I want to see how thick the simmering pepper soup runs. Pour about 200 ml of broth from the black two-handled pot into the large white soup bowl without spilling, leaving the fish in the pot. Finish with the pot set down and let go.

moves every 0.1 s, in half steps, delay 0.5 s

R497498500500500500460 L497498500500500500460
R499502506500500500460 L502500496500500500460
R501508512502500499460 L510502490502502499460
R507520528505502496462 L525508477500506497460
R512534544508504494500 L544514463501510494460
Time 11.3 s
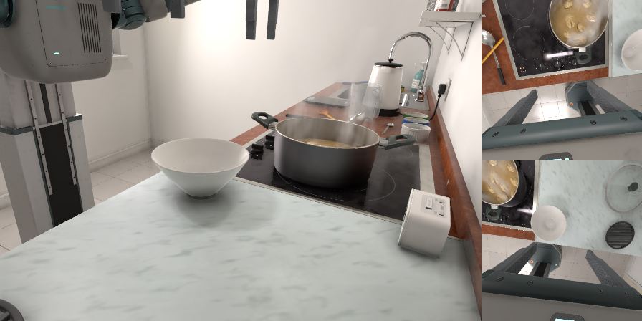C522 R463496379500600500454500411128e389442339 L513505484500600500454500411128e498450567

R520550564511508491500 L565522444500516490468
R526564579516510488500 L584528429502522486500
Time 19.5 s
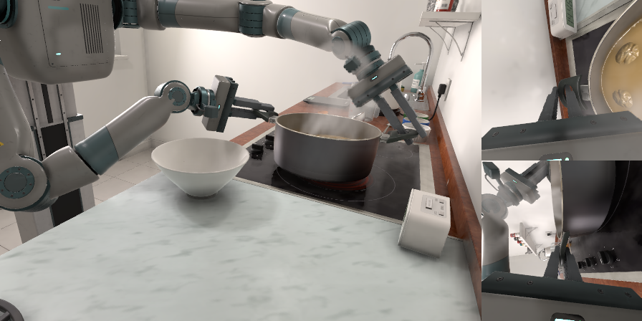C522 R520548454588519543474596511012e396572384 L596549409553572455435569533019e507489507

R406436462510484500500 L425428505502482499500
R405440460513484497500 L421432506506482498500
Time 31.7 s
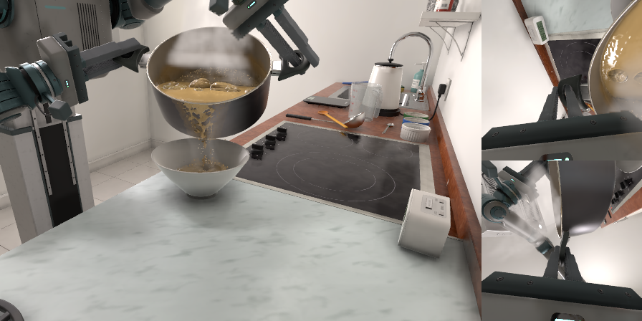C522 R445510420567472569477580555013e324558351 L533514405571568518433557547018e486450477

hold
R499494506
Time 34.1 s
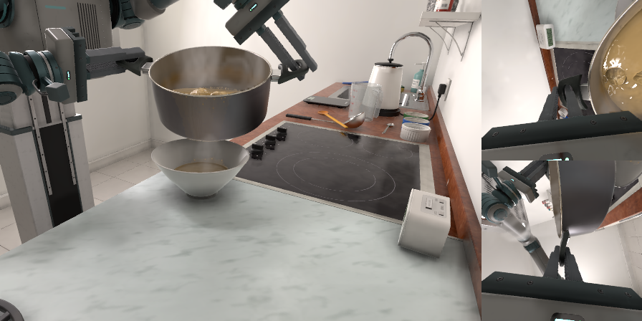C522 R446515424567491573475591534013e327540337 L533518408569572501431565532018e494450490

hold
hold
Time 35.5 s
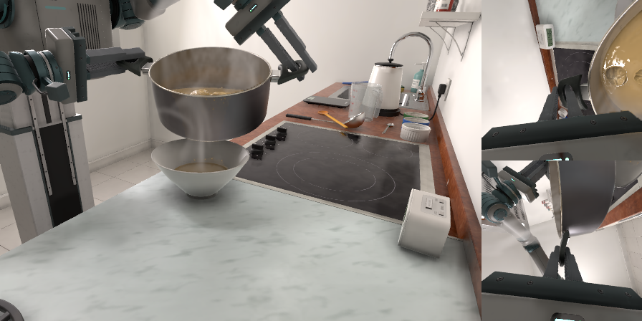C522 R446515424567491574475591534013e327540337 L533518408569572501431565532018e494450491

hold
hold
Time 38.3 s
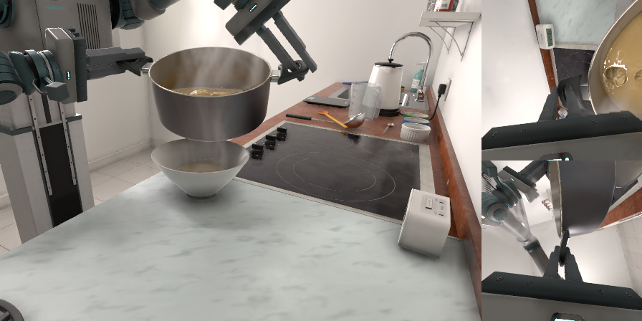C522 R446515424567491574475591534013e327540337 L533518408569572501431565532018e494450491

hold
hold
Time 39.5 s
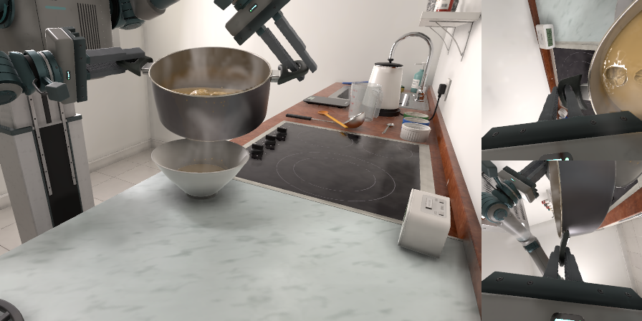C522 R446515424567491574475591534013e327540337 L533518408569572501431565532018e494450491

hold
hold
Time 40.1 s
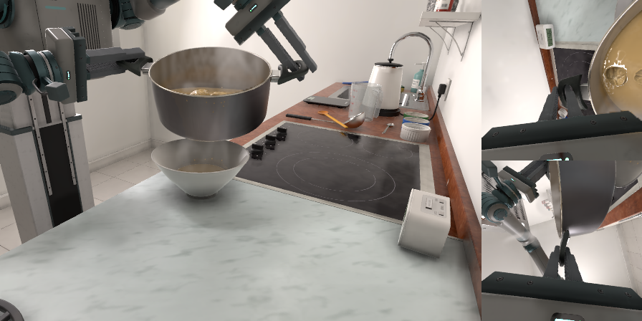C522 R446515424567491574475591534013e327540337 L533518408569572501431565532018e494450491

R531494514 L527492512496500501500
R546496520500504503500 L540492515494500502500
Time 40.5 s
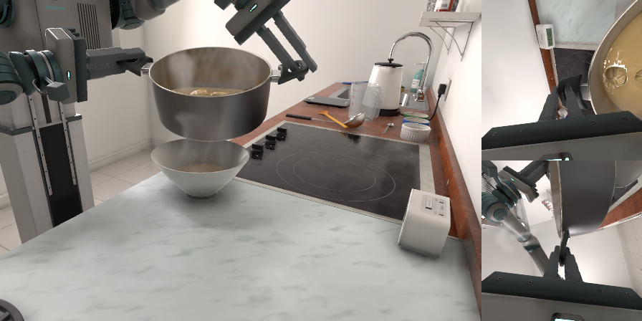C522 R446515425567491574475591534012e327540337 L533518408569572501431565532018e494450491

R553498525495506504500e580456475 L547492511488504501500e515512526
R547498524494506502500e569496497 L543494509488504501500e514516524
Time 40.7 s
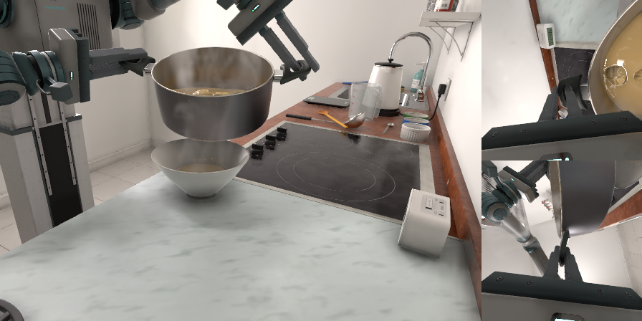C522 R448515425567491573475591533012e329540336 L535518409569572501431566532018e495450491

R555502528492506503500e571552528 L547496508486504501500e518520529
R573506537488510504500e590594556 L563498509481508502500e523528538
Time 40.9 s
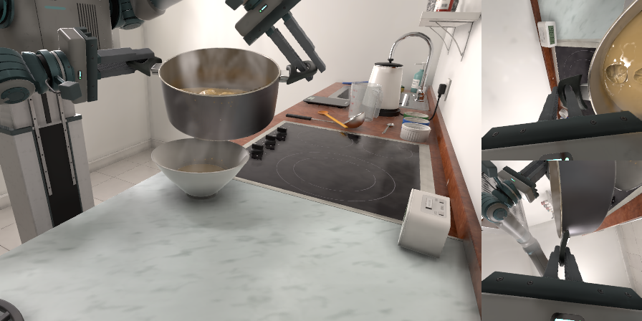C522 R452515426568492573475591533013e334539335 L539518409569572500431566531018e496451493

R592514545485512504500 L579504509480510503500e526536546
R602518549484516505500 L589510509477512503500e527544550
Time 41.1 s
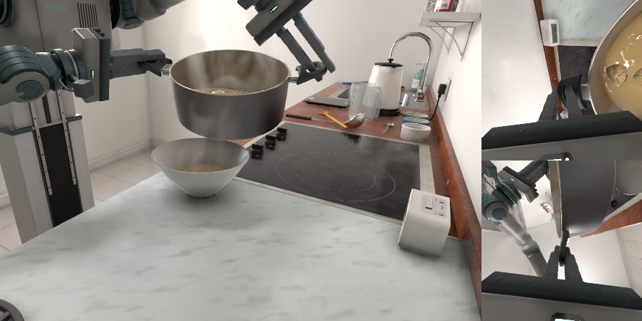C522 R457516428569494572475592531013e340535332 L544518410569572497432566531018e497452496

R605524549482516506500 L590514508475514504500e526548546
R602528549483518508500 L585518504475514504500e523552543
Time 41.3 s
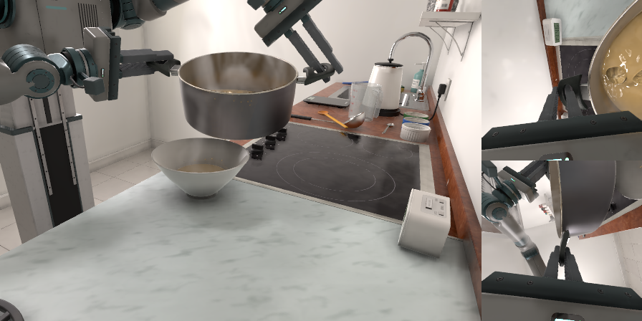C522 R461516430570497572475593528012e346532330 L548519410568573494432567530018e498453498

R600532549483518508500 L581522502475514504500e522556534
R597538548485518507500 L577526501478516505500e518558526
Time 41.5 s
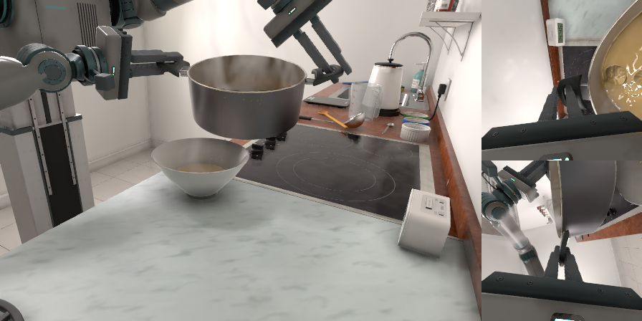C522 R467517432571500570476594524012e352538334 L553519410568573489432567528018e500454501

R595542550488518507500 L576532499480516503500e515560516
R594546548491518505500 L572536497484516502500e511560501
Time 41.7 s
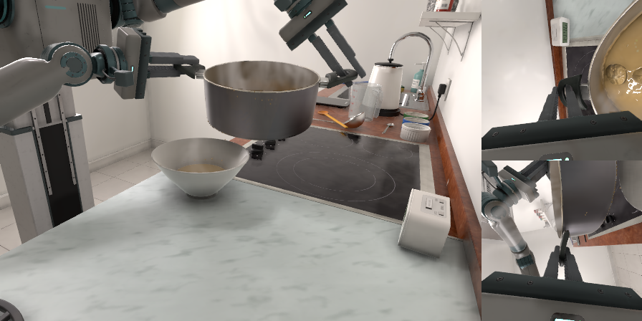C522 R476519436574505567476595520012e362547340 L561521411566573483432568527018e503457506

R591550548497520505500 L569542497488516501500e507562489
R587554546500518503500 L564546498493516501500e504566476
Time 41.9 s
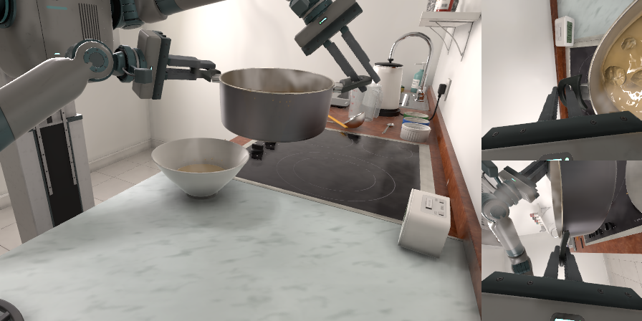C522 R485522439577510563475596515012e372552346 L569524411564573475432569526018e505461510

R581558541501518504500 L559550497494514499500e501568469
R571560535501516504500 L550550496494512499500e497566464
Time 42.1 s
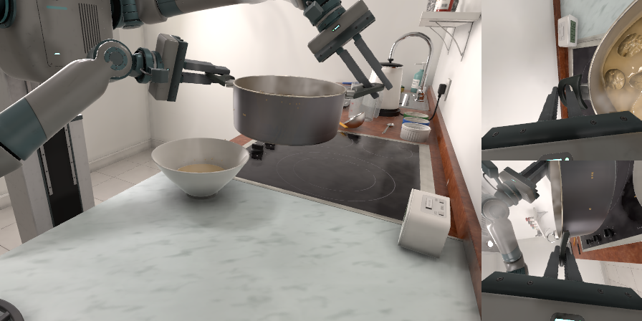C522 R493526443580514558474596511012e381556353 L575527411561572468432569525019e506466513

R558560528501512504500 L542552498494508499500e495562461
R545558521502508503500 L533550500
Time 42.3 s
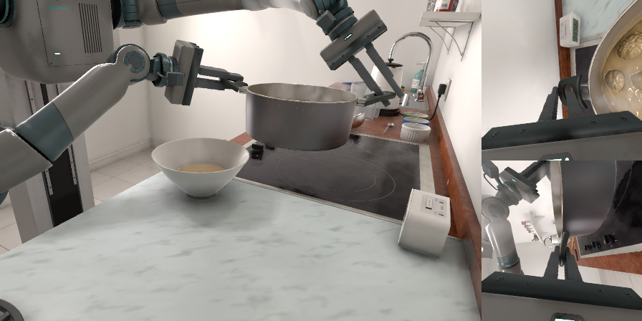C522 R501530447583517554474596509012e388560360 L582531410559572462433569526019e507470514

R530552512502506503500 L521544501
R515546506 L510536500
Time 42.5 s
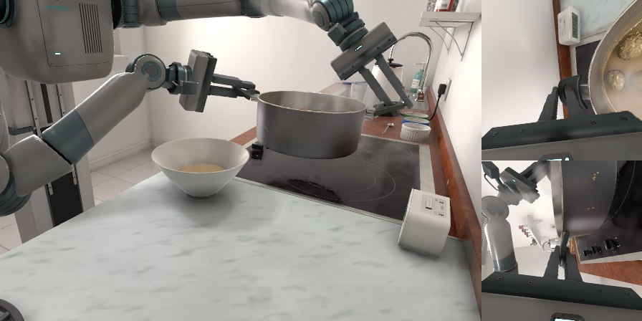C522 R509535450585517550475596510012e393564368 L588536410557572459434569530019e508475513

R504534502 L502526499496498501500
R497524502e495514517 L496514501
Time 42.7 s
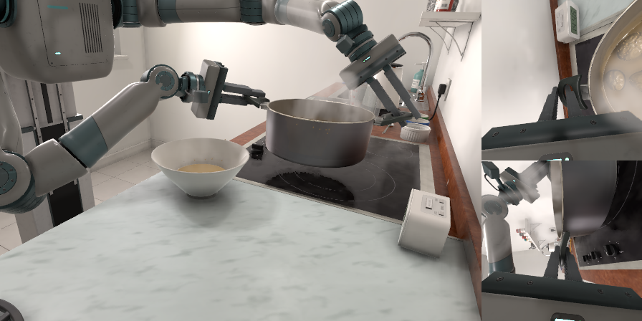C522 R516541453587518546475596511012e395567376 L593542410555572457435569532019e508480511

R496512501e496514518 L492502499
hold
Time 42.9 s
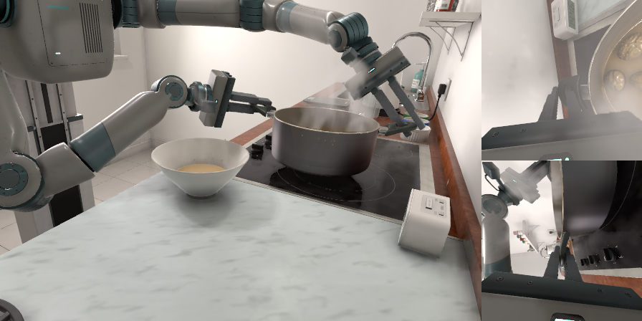C522 R520546455588517545475596511012e396570380 L596547410554571455436569533019e508485509

hold
hold
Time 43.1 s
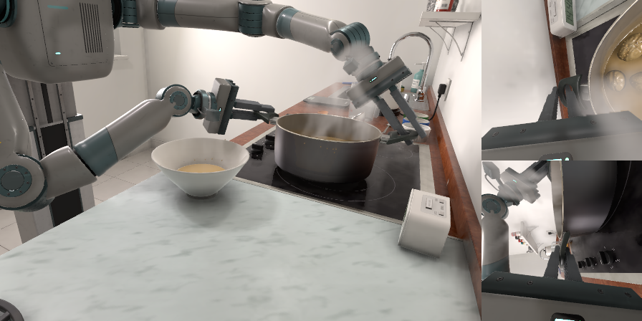C522 R522551455588517544475596512012e396571383 L598552410554571455436569533019e507488507

hold
R496502501502500506540 L496498498498498501510
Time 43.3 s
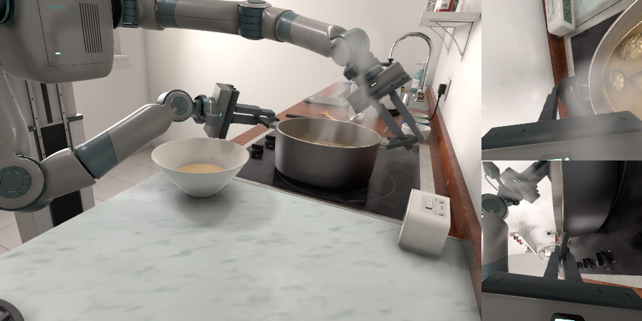C522 R522553455588517544476596512012e395572383 L598554410554571455436570533019e507491506

R496502501502500506540 L496498498498498501507
R497504500501502504529 L494508502
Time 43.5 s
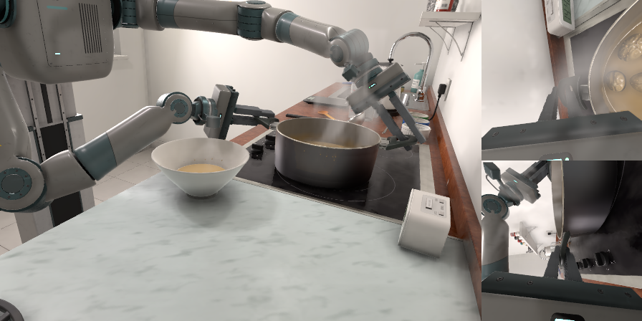C522 R522553455588516544476596512012e394574385 L598554410554571455436570533019e507491506

R499504498 L496506501
R496500498 L495502504
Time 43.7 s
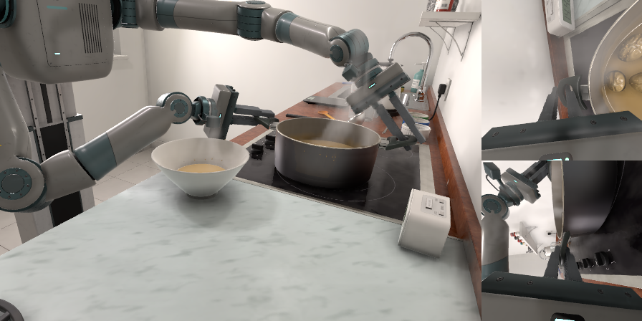C522 R522553455588516544476596512012e394574385 L598554410554571455436570533019e507491506

R488494494 L492492506
R476490489 L483480511
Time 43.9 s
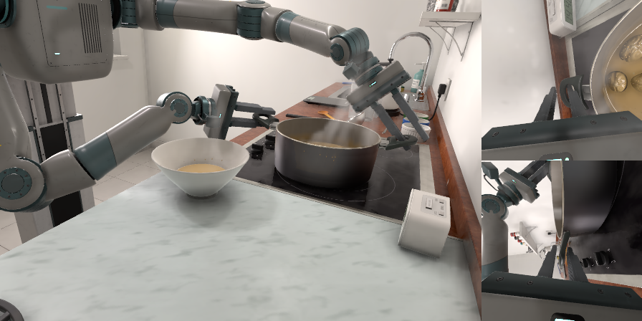C522 R522553455588517544475596512041e394574385 L598553410554570454436570532029e507491506

R460488481 L475468517
R443484473 L466458524
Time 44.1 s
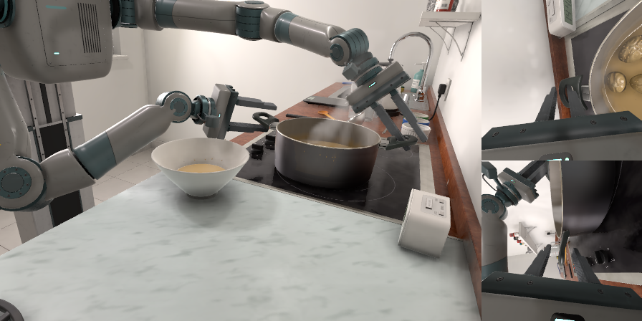C522 R521554455588518544474596513055e394574385 L598554409554571455436570532026e506492505

R429482465 L459450532
R419478459 L453440534e510452561
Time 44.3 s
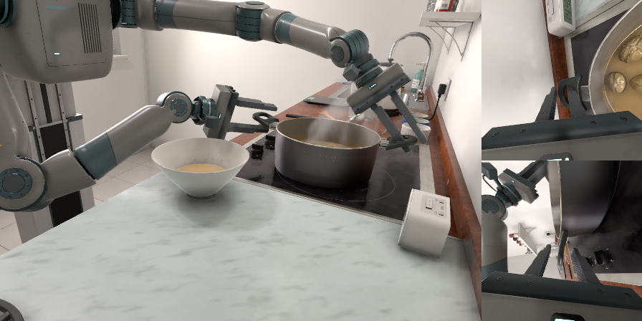C522 R521554455588518544474596513055e394574386 L598554410554571455435570532026e506492505

R418468458 L453434534e506446559
R423454461 L456424532
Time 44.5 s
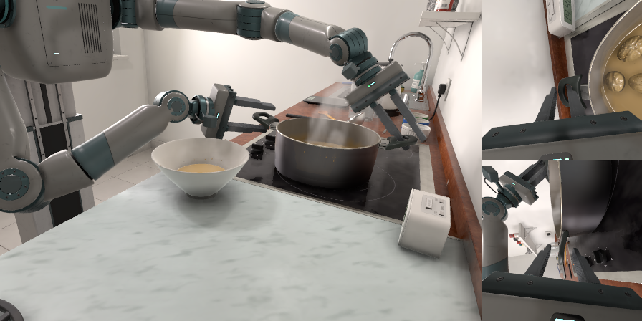C522 R520553454588518543474596513055e393574385 L597553410554571455436570532026e507491506

R434436468500498500500 L463420527
R447426475 L470418524
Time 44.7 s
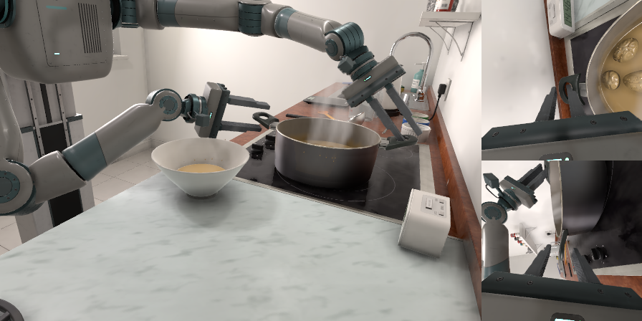C522 R515552452588518543474596513055e390575383 L595550412554571455436570531026e508489510

R462424481 L477424516
R472436487500500500540 L483436514500500500540
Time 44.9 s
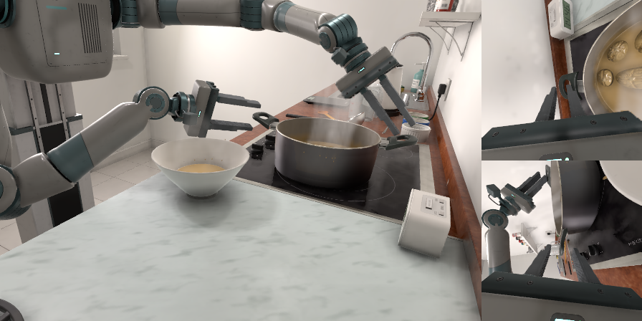C522 R509551449588518543474596513055e385575380 L591545415555570455436570531026e509485516

R480452490500500500540 L488454507500500500540
R486468496500500500540 L491470505500500500540
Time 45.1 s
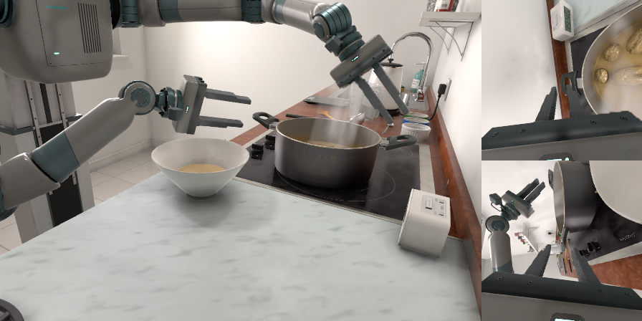C522 R502547446588518543474596513055e381575376 L588539418555570455436570531026e510480521

R492482499500500500533 L494482502498500501540
L496490501500500500540
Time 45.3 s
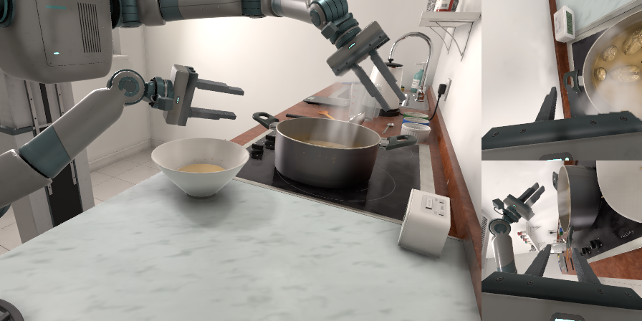C522 R498541444588518544474596513055e380573372 L586532420555570455436570531026e510476525

L497494502500500500521
hold
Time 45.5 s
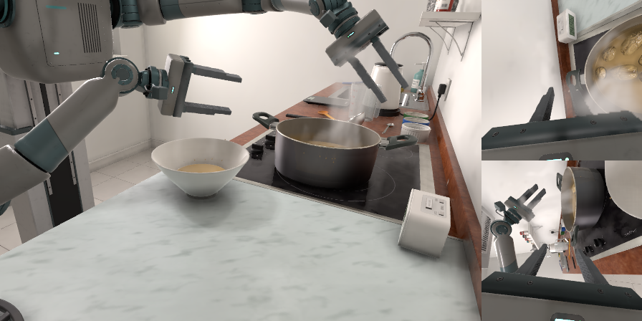C522 R496536442588518544474596513090e381571370 L585527421555570455436570531055e509473527

hold
hold
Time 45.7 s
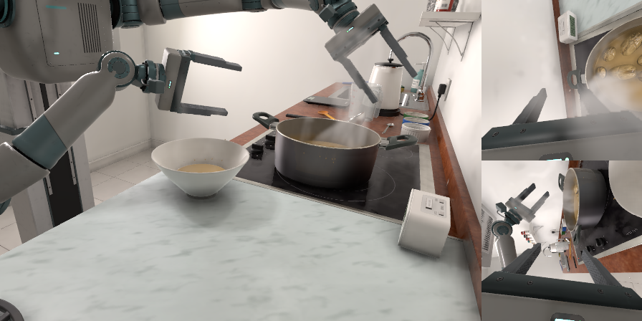C522 R495534442588518544474596513121e382570369 L584525421554571455436570531094e509471528

L497498500
hold
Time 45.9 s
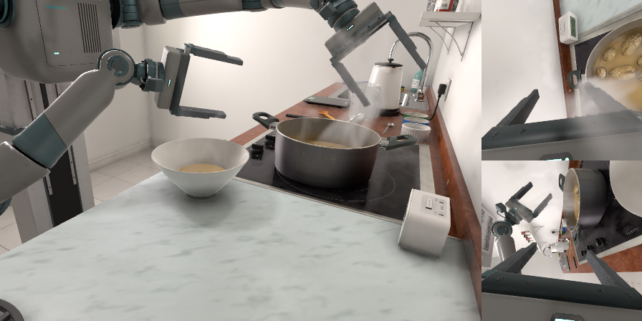C522 R495533442588519544474596513128e382570369 L584525421554571454436570531128e509471528

hold
hold
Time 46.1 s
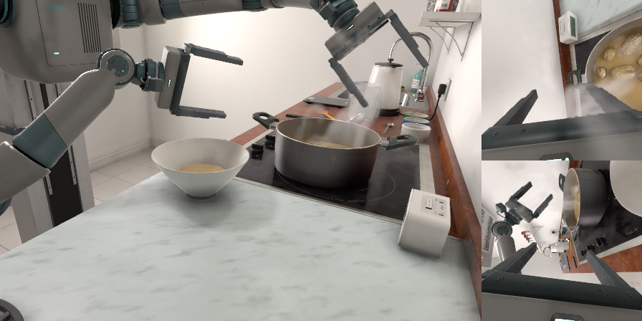C522 R495533442588518544474596513128e382570369 L584525421554571455436570531128e509471528

hold
hold
